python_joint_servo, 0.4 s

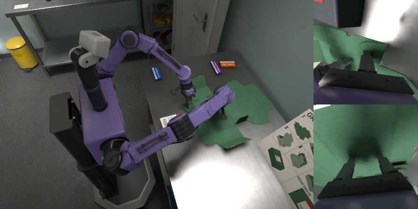R joints 117 1 36 54 2 -77 -47, 626 -35 918, -1 26 -96, -100 -5 0, 69. L joints 143 4 23 99 20 -41 21, 522 32 927, 10 -42 -90, -1 91 -42, 0. Torso joints 677. Base. Camera 136 -602 1891, 17 58 -80, 95 -30 -2
right.servo_j([2.034, 0.022, 0.630, 0.944, 0.042, -1.343, -0.827])
right.gripper.move(0.069)
left.servo_j([2.501, 0.063, 0.408, 1.722, 0.357, -0.723, 0.359])
left.gripper.move(0.000)
torso.move(0.677)
base.move(0.000, 0.000, 0.000)

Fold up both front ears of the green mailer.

right.servo_j([2.013, 0.018, 0.624, 0.943, 0.031, -1.320, -0.840])
right.gripper.move(0.070)
left.servo_j([2.484, 0.065, 0.407, 1.713, 0.355, -0.717, 0.352])
torso.move(0.676)
